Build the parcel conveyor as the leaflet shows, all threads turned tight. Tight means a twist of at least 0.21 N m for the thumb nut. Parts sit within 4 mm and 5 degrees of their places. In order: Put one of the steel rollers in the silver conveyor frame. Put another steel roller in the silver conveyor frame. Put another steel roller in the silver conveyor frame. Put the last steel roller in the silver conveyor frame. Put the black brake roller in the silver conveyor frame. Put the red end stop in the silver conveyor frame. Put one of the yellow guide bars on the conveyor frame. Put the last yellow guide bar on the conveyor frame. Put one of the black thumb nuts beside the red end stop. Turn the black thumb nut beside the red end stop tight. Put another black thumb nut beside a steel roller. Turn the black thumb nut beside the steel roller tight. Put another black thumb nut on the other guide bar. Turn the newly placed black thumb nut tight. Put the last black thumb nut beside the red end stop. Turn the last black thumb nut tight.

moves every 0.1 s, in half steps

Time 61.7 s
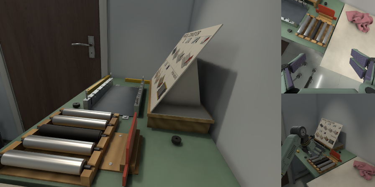C521 R412506296548587504527490404120e316507265

hold
B498502500
B493509500
B486517500
B480525500
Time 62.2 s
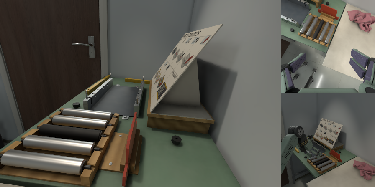C521 R409506301548588504528490404120e313507269

B476531500
B472535500
B470536500
B471536500
B473534500
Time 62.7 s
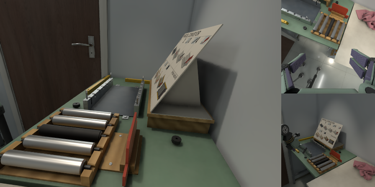C521 R396506322548587504527489404120e301507290

B476530500
B481524500
B487516500
B494507500
hold
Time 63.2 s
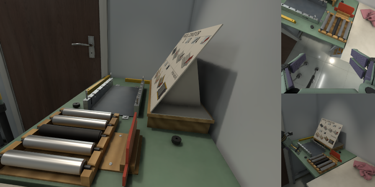C521 R389506333548587504527489404120e293507302

hold
hold
hold
R509506503500502500460
R523512507501504497460
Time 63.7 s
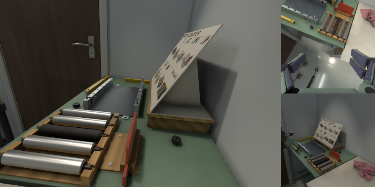C521 R391506332548587504527489404120e294506302

R547524514503506495460
R567536518504508492460
R581544524505510490460
R591548528507512489460
R595550528506514487460
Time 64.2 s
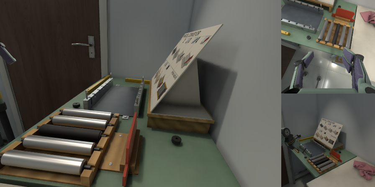C521 R412518338555584503517493402080e304504297

R595550526505514488460
R595548528505514488463
R595550528505514488500
R595550528506514486500
R595550528504514486500
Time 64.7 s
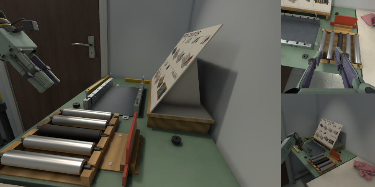C521 R435530345562578500505496400039e325498293

R595550528504514486500
R593548527504514486500
R588546524505514488500
R576540522503512489500
R554528516501508491500
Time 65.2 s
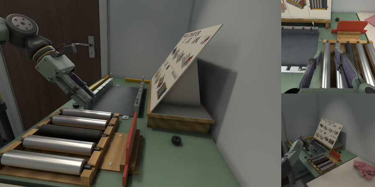C521 R460544352570571494492500400038e351499292

R533516510
R514506504501502497500
R504502499499502498500
hold
R500500500
hold
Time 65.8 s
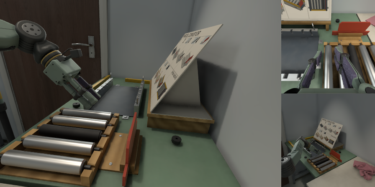C521 R463545353571570493491500400038e356501293

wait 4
R501500497
hold
hold
hold
R497516499502500499500
R496534499
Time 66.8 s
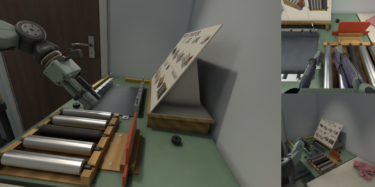C521 R463546352572570493491500400038e356502292

R496550499
R496556501
R498544501
R500524500
hold
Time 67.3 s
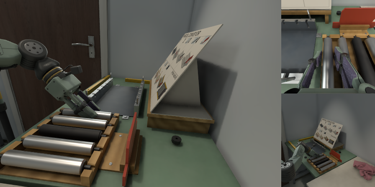C521 R463558352572569494491501400038e356510291

R500502500
hold
R500500500500500500480
hold
hold
hold
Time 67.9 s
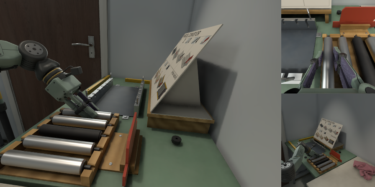C521 R463558352572569494491501400030e356510291

hold
hold
hold
hold
hold
hold
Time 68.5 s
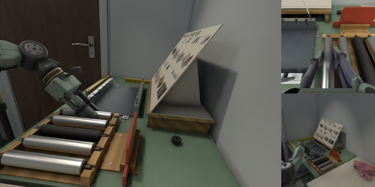C521 R463558352572569494491501400029e356510291

R500492500
R499482498
R499458498
R501436502501500502500e498454507
R503424516500500506500e515440514
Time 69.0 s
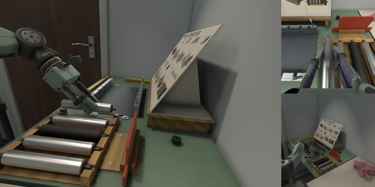C521 R463548353571570494490501400029e356504292

R509424533501500510500e537438524
R517446560502500518500e570440536
R523468583502500527500
R526484601502500533500
R527492611503500535500e631484575
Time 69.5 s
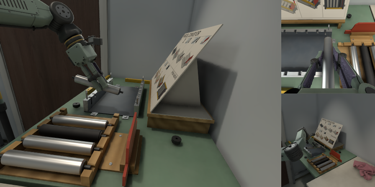C521 R468537373553585495490500400029e376489303

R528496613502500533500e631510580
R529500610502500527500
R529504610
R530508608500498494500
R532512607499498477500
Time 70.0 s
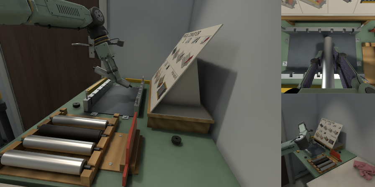C521 R477539403542591496490500400029e405489326

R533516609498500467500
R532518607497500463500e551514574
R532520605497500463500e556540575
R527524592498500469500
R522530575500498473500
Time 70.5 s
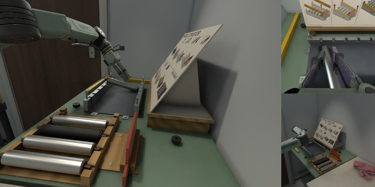C521 R485544431567574493490499401018e419493347

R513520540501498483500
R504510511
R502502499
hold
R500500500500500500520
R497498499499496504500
